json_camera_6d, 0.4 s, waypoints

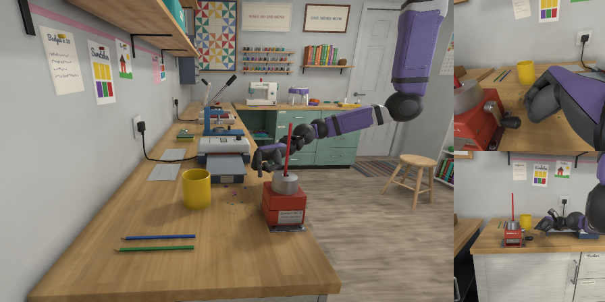R 108 74 672, -27 84 -47, -96 -27 6, 0, tips 24 47 81, 17 54 120, 6 37 89, -9 32 79, -20 33 74. Base. Camera 353, 1 -95 -33
{"arm": {"position": [0.108, 0.074, 0.672], "rotation": [0.077, -0.471, -0.879, -0.960, -0.273, 0.062], "gripper": 0.000, "thumb": [0.024, 0.047, 0.081], "index": [0.017, 0.054, 0.120], "middle": [0.006, 0.037, 0.089], "ring": [-0.009, 0.032, 0.079], "little": [-0.020, 0.033, 0.074]}, "base": [0.000, 0.000, 0.000]}

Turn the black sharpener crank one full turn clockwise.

{"arm": {"position": [0.109, 0.097, 0.665], "rotation": [0.079, -0.471, -0.879, -0.956, -0.286, 0.067], "gripper": 0.000, "thumb": [0.021, 0.045, 0.080], "index": [0.018, 0.050, 0.119], "middle": [0.006, 0.036, 0.087], "ring": [-0.009, 0.031, 0.078], "little": [-0.019, 0.032, 0.071]}, "base": [0.000, 0.000, 0.000]}
